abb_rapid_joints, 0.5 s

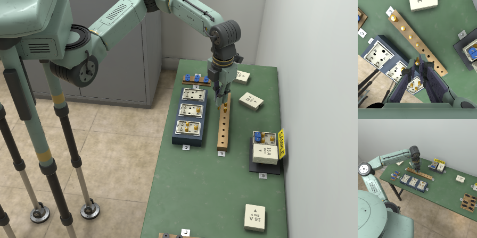R joints -54 106 83 110 -107 -91 85, 681 -27 104, 1 0 -100, 61 -79 1, 9. Torso joints 611. Base. Camera 502 -1036 993, 3 72 -70, 100 -4 1
MoveAbsJ [-53.9,105.7,82.6,110.0,-107.2,-91.0,84.7], vmax, fine, tool0;
g_MoveTo 9.1;
Set_torso [610.8];
Set_base [0.0,0.0,0.0];

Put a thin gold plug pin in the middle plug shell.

MoveAbsJ [-66.2,105.0,75.9,126.4,-110.5,-92.0,87.4], vmax, fine, tool0;
g_MoveTo 7.3;
Set_base [-0.2,0.0,0.0];
